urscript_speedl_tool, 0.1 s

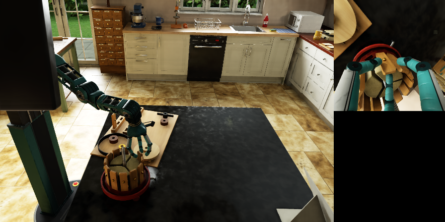R -108 783 881, 18 93 -32, 8 -34 -94, 42, tips 0 -29 153, 25 15 152, -25 15 152. Base. Camera 952, 1 53 85, 100 -2 0

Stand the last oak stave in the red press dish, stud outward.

speedl(in_tool([0.010, 0.022, -0.051, 0.00, 0.00, 0.00]), a=5)
rq_move(183)
set_thumb([0.000, 0.000, 0.000])
set_index([0.000, 0.000, 0.000])
set_middle([0.000, 0.000, 0.000])
set_base([0.000, 0.000, 0.00])
